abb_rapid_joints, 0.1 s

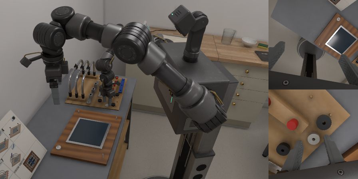R joints 81 65 -122 115 -54 -20 101, 353 -429 39, 0 -1 -100, -57 82 0, 42. L joints 135 -12 -146 49 -82 74 131, 594 98 538, 0 0 -100, 0 -100 0, 110. Torso joints 869. Base. Camera 502 821 1054, -21 -79 -58, -98 21 7
T_ROB_R: MoveAbsJ [81.3,64.6,-122.3,115.3,-54.3,-19.6,101.1], vmax, fine, tool0;
T_ROB_R: g_MoveTo 41.8;
T_ROB_L: MoveAbsJ [135.4,-12.2,-145.8,48.5,-82.1,74.1,131.1], vmax, fine, tool0;
T_ROB_L: g_MoveTo 110.0;
Set_torso [869.1];
Set_base [0.0,0.0,0.0];

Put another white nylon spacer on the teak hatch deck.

T_ROB_R: MoveAbsJ [79.3,63.9,-122.3,113.8,-52.4,-20.2,100.0], vmax, fine, tool0;
T_ROB_L: MoveAbsJ [135.4,-12.1,-145.7,48.6,-82.1,74.1,131.1], vmax, fine, tool0;
